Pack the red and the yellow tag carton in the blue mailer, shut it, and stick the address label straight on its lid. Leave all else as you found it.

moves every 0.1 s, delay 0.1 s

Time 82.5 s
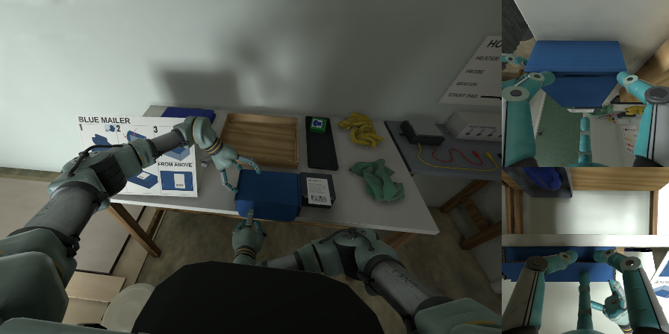C548 R500661336510543590416455531031t500478646i519511647m476513647e560613291 L494642371556582493469529591104t500561647i552470647m448470647e418581321 E506548

Rt500504501i496497500 L504508496
Rt500504500i496497500m507498499
Rt500504500i495498500 Li508494500
Rt500505500i495498500m502500500
Rt500504500i495497500
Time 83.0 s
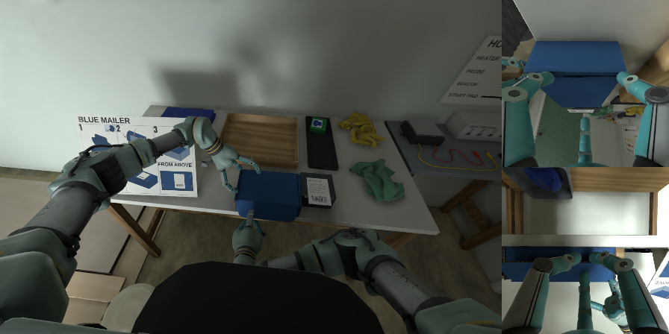C549 R500661335510544589416455531023t500484646i513507647m475513647e561613291 L494642371556582493469529591104t500561647i552470646m448470647e419581320 E506548

Rt500504500i495497499 Li509494500
Rt500505500i495497500m502500500
Rt500505500i495497500m502500500
Rt500505500m501500500
Rt500505500i497498500m501501500
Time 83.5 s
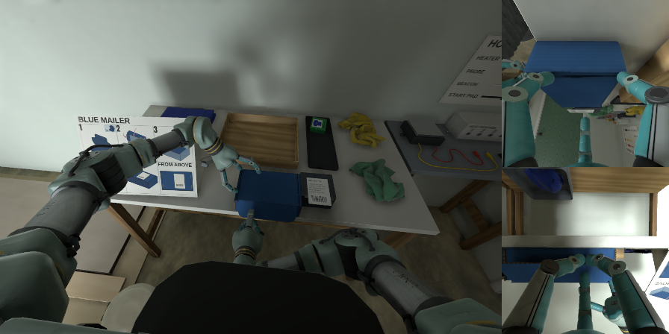C549 R500661335510545589416455532015t500491647i506504647m474514647e561613291 L494642371556582493469529591104t500561647i552470646m448470647e419581320 E506548

Rt500504497i494496496m507497498
Rt500504498i494496496m507497499
Li510494500
hold
hold
hold
hold
Rt500503498
hold
Rt500502498
Ri496497497
hold
Li510493500
hold
hold
Ri496497498
Rt500502499 Li511493499
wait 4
Ri496498498
hold
hold
hold
Li511493498
hold
hold
hold
Li511493499
hold
